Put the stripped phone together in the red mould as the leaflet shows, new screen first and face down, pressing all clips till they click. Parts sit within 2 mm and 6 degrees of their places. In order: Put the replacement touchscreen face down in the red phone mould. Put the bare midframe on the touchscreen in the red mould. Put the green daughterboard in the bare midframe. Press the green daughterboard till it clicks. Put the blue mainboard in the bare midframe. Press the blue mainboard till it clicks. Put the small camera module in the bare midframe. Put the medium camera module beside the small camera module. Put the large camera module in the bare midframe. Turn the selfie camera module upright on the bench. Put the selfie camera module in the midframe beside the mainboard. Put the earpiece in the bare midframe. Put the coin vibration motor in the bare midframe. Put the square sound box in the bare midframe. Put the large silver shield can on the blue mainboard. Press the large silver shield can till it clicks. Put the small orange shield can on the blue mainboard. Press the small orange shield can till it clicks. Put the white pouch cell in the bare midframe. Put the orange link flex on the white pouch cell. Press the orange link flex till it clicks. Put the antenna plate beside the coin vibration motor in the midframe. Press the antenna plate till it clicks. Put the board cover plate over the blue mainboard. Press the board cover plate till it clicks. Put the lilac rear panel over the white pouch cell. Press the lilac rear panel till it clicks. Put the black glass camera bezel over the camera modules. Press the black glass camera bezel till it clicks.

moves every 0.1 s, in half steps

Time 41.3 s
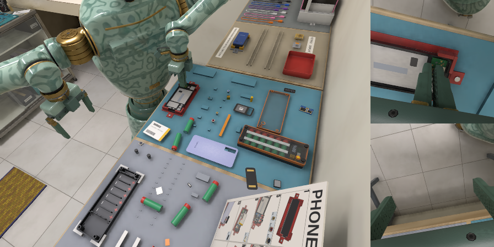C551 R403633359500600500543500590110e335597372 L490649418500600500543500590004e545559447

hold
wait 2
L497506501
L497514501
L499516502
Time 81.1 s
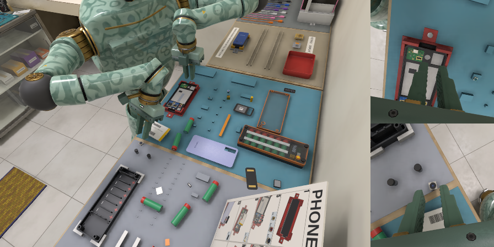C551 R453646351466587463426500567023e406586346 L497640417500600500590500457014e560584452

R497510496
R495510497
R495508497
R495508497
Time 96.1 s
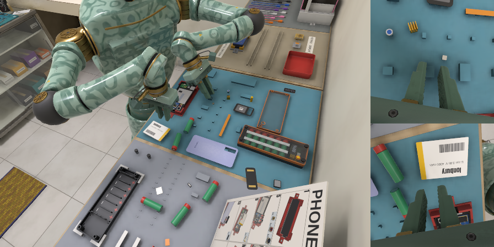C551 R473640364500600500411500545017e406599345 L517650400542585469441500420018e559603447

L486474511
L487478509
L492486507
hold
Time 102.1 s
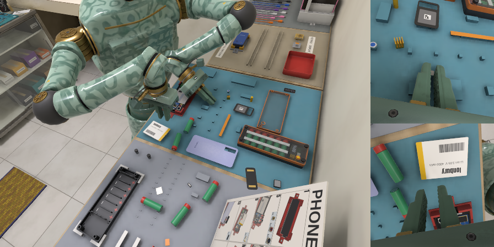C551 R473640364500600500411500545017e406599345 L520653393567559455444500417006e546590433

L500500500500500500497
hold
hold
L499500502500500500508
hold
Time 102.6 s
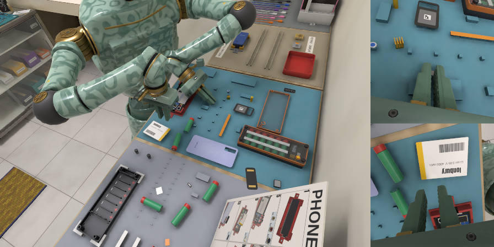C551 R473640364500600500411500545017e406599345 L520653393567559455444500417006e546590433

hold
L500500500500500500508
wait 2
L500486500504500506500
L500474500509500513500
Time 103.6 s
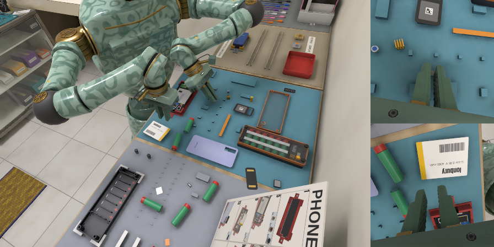C551 R473640364500600500411500545017e406599345 L520650393548581467444500417006e556593443

L503502499526500538500
L502502501526500538500
L502502501526500538500
L502502501526500538500
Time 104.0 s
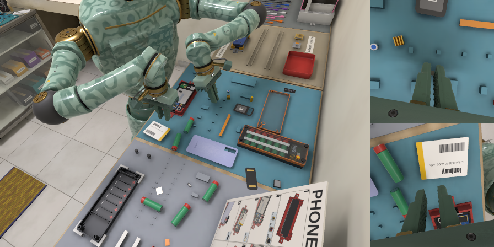C551 R473640364500600500411500545017e405599345 L521650393523596485444500417006e561599449

L502502501526500538500
L499502502526502538500
L499502502526500538500
L499504502524500537500
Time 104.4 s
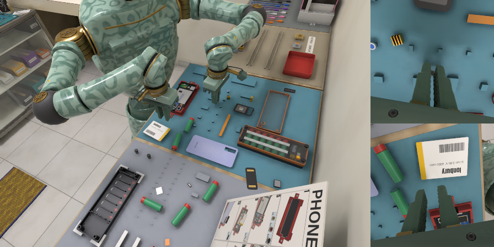C551 R473640364500600500411500545017e406599345 L521650393495600503444500417006e562602451

L499504502524500537500
L499504502526500538500
L499502502525500535500
L498502504520500531500
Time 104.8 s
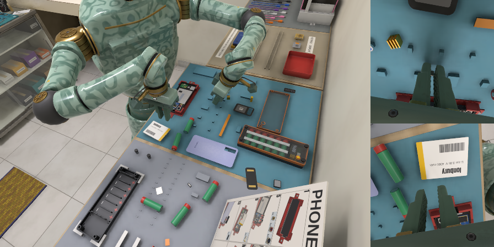C551 R473640364500600500411500545017e406599345 L520651392468593521444499417006e561605450

L498502504513500518500
L499500502
hold
hold
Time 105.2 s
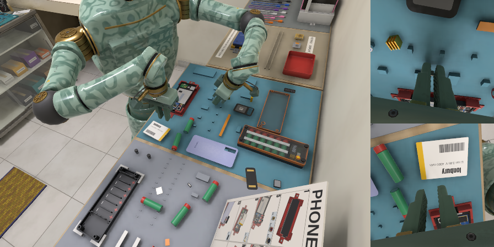C551 R473640364500600500411500545017e406599345 L520651393464590524444500417006e560605449

hold
L499502502
L499506502
L500508500
L500508500
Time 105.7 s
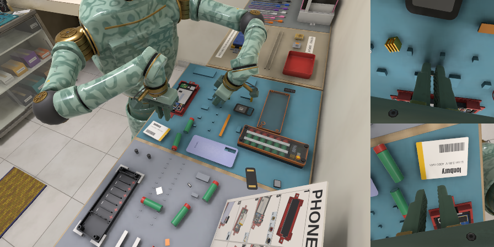C551 R473640364500600500411500545017e406599345 L520652393464590524444500417006e560606449

L499508502
L499508502
L499498502
hold
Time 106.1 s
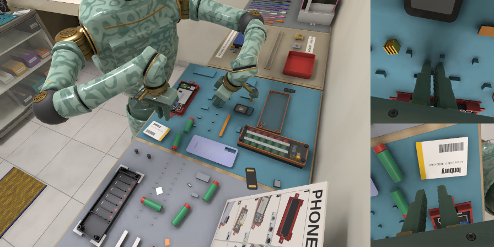C551 R473640364500600500411500545017e406599345 L520653393464590524444500417006e560607449

hold
hold
hold
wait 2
L500500500500500500510
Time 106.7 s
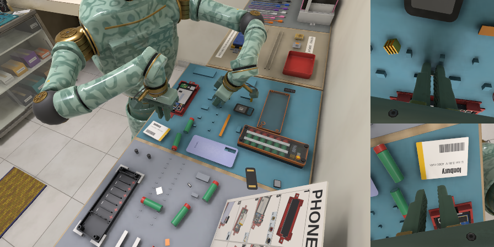C551 R473640364500600500411500545017e406599345 L520653393464590524444500417006e560607449

L500500500500500500509
hold
hold
L499498502
L499490502494500490500
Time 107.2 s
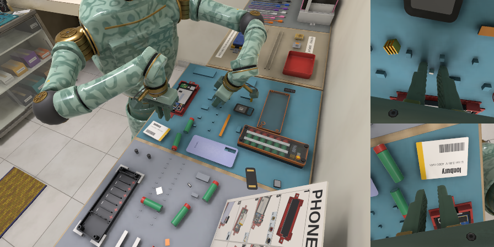C551 R473640364500600500411500545017e406599345 L520653393464590524444500417015e560607449

L500482500486500479500
L501484498476500468500
L501492498472500459500
L501496498469500455500
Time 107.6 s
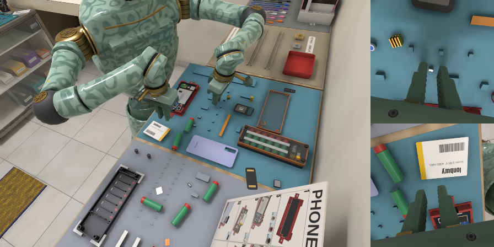C551 R473640364500600500411500545017e406599345 L521651392489599507444500417015e561603451

L501496498469500455500
L501494498469500455500
L501492498469500455500
L501492498467500454500
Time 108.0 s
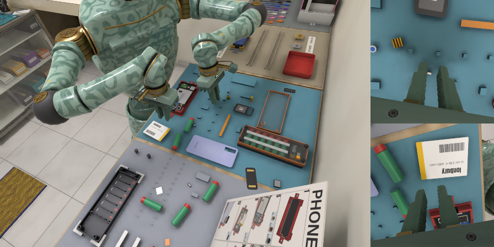C551 R473640364500600500411500545017e406599345 L521650392522596485444500417015e561599451

L498490499467500454500
L498488499470500453500
L497488501472500454500
L497488501472500459500
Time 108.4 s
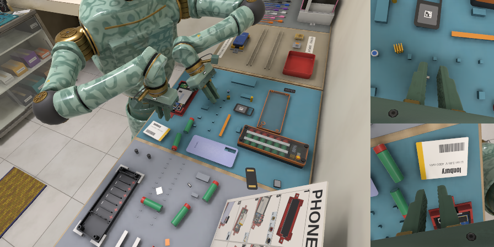C551 R473640364500600500411500545017e406599345 L521648392549581467444500417015e557592444

L497490501475500465500
L499494502486500479500
L499496502495500493500
hold
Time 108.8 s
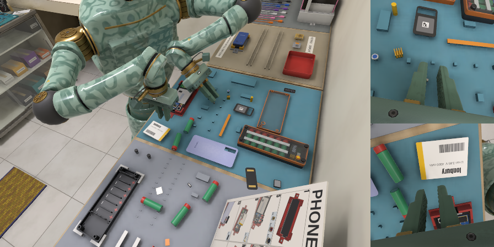C551 R473640364500600500411500545017e406599345 L521647392561567458443500418015e552587439

hold
L500500500500500500512
hold
hold
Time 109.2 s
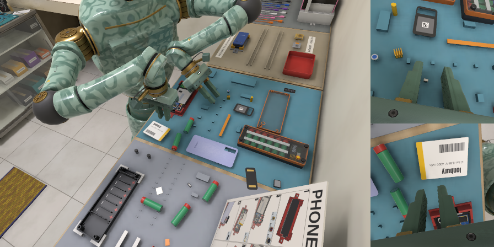C551 R473640364500600500411500545017e406599345 L522647392561567458443500418027e552587439

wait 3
L499498506500500500488e504504502
L497496510500502500500
L498496508
hold
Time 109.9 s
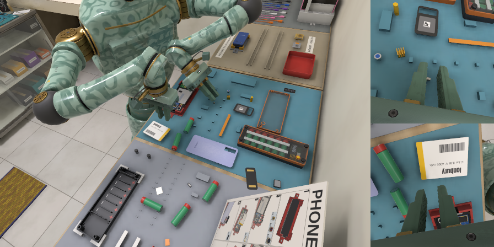C551 R473640364500600500411500545017e406599345 L521647393561567457443500418015e552588440

hold
hold
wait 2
L499502502
L499506502
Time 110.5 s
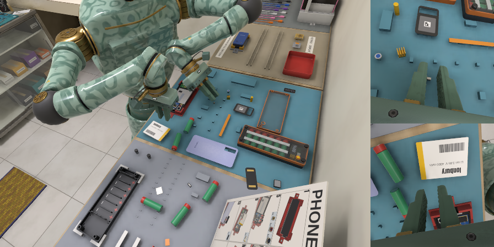C551 R473640364500600500411500545017e406599345 L521647393561567457443500418015e552588440

L499508502
L499508502
L499508502
L499510502
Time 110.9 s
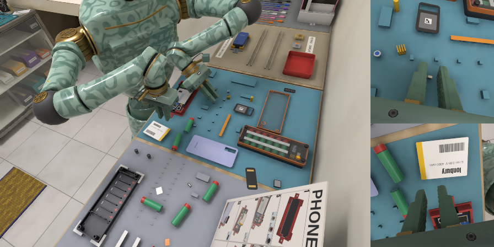C551 R473640364500600500411500545017e406599345 L521649393561567457443500418015e552589439

L497510501
L497510501
L499508502
L501508503
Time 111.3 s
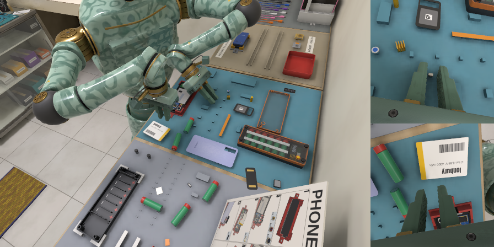C551 R473640364500600500411500545017e406599345 L521651393561567457443500418015e552591439

L499510502
L500510500
L500508500
L499508502
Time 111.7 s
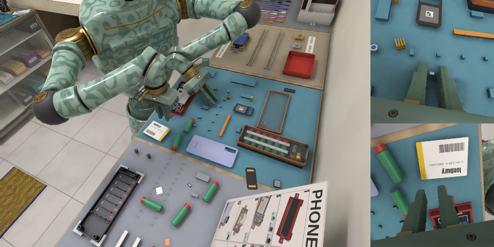C551 R473640364500600500411500545017e406599345 L521653393561567457443500418015e552592438

L499498502
hold
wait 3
L500500500
hold
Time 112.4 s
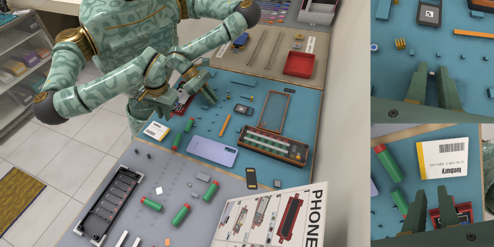C551 R473640364500600500411500545017e406599345 L521653393561567457443500418015e552592438

L500500500
L500500500500500500497
hold
L500500500500500500497
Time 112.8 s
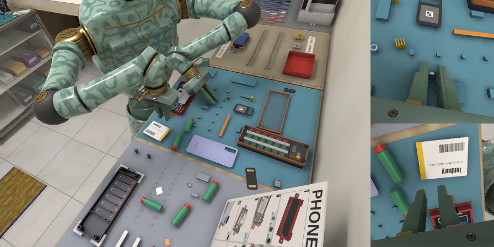C551 R473640364500600500411500545017e406599345 L521653393561567457443500418009e552592438

hold
L500500500500500500497
hold
L500500500
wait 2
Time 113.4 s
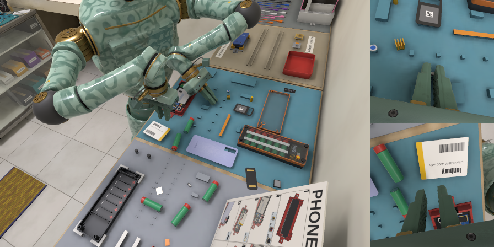C551 R473640364500600500411500545017e406599345 L521653393561567457443500418006e552592438

L500486500504500505500
L502476501508500511500
L502480501514500521500
L502494501521500529500
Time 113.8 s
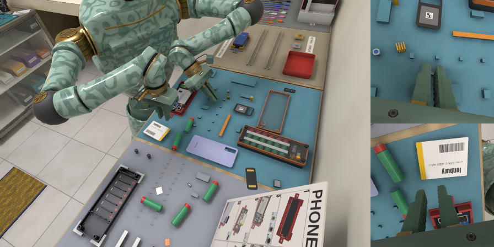C551 R473640364500600500411500545017e406599345 L521650393553576463443500418006e555591442

L502502501525500535500
L502504501525500535500
L502504501525500535500
L502504501525500535500e517526524
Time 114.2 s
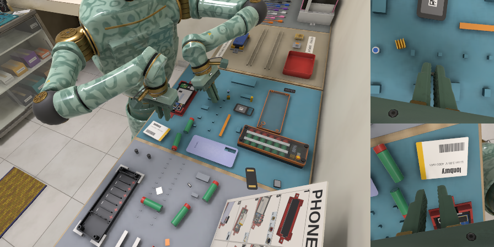C551 R473640364500600500411500545017e406599345 L522651393534591477443501418006e560595449

L502504501525500535500
L500504500525500535500
L499504502525500535500
L499504502523500534500
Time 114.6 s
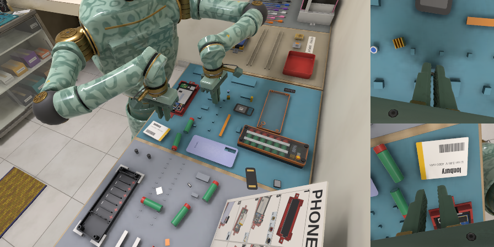C551 R473640364500600500411500545017e406599345 L521651393505600497443501418006e562600452

L501504503521500533500
L499502502519498530500
L499500502512500517500
L497500501504500505500
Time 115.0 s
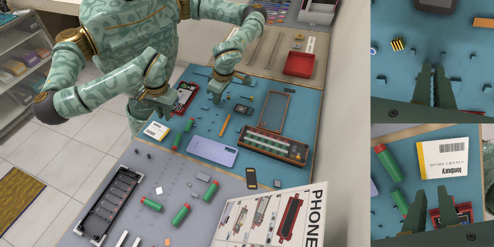C551 R473640364500600500411500545017e406599345 L522652393488599508443500418006e562602452

hold
L499498502
hold
L501502503
L499506502
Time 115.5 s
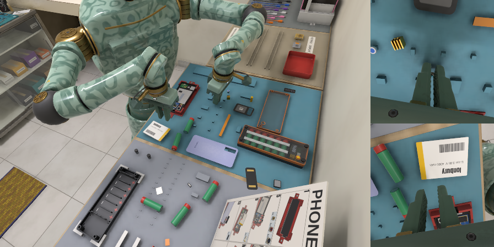C551 R473640364500600500411500545017e406599345 L521652393489599508443500418006e562602452

L500508500
L500508500
L499508502
L499508502
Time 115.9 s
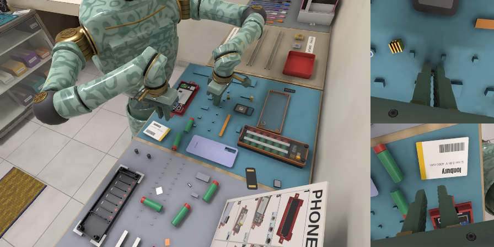C551 R473640364500600500411500545017e406599345 L521654393489599508443500418006e562603452

L499508502
L499498502
L499498502
hold
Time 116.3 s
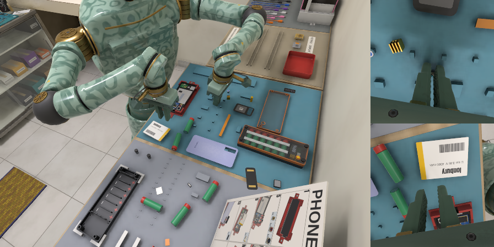C551 R473640364500600500411500545017e406599345 L521654393489599508443500418006e562603452

hold
hold
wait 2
L500498500500500500509
hold
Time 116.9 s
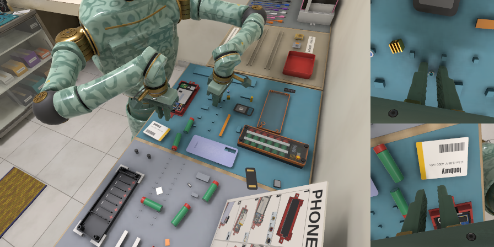C551 R473640364500600500411500545017e406599345 L522654393489599508443500418015e562603452

hold
hold
hold
L500490500494500490500
L500482500486500479505
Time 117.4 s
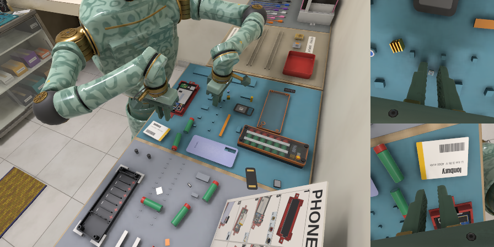C551 R473640364500600500411500545017e406599345 L522653393493600505443500418017e562603452

L498484499476500468500
L501492498471500460500
L501494498469500455500
L501494498467500454500
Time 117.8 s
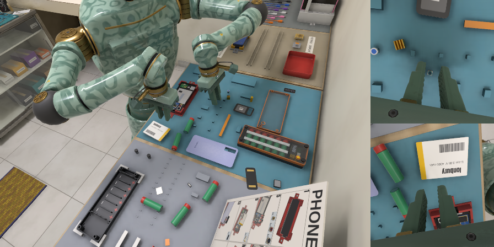C551 R473640364500600500411500545017e406599345 L522651393518597487443500418020e562598451

L498492499470500458500
L498494499475500465500
L498494499486500479500
hold
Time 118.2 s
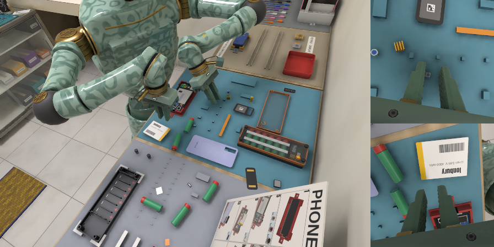C551 R473640364500600500411500545017e406599345 L522650392542586471443500418020e559594447

hold
L502500501500500500500
hold
L499500502
hold
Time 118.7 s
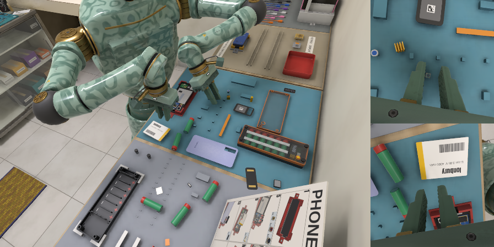C551 R473640364500600500411500545017e406599345 L522650392542586471443500418020e559594447

L498504504
L498506504
L499508506
L499510506
